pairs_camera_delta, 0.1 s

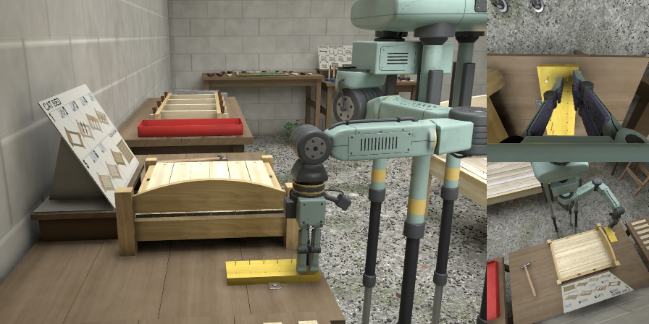R 129 203 961, 1 96 26, 8 26 -96, 16. Base. Camera 489, -1 -96 -26

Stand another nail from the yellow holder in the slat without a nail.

position x=+0 y=+3 z=+1 rotation rx=-0.1 ry=+0.0 rz=+0.1
